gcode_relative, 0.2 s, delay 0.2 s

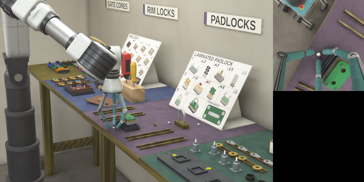R 360 -162 18, 0 0 -100, 99 13 0, 24, tips 0 -19 200, 16 9 199, -16 9 200. Base. Camera -129 -1791 628, 33 91 -26, 94 -34 -1

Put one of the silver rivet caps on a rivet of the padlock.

G91 G1 X0.0 Y0.0 Z0.0 A0.0 B0.0 C0.0 S22.8
M100 (thumb) 0.0 2.0 0.0
M100 (index) -1.3 0.0 -0.6
M100 (middle) 1.2 -1.6 -0.4
